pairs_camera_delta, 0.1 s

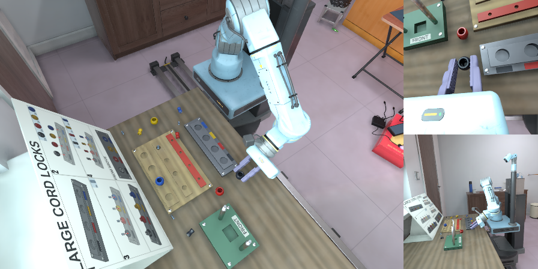R 109 104 716, -71 67 19, -55 -71 44, 24. Base. Camera 695, 4 -53 -85

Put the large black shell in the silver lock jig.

position x=-15 y=-19 z=-6 rotation rx=+0.4 ry=-5.8 rz=-9.2 grip=-10
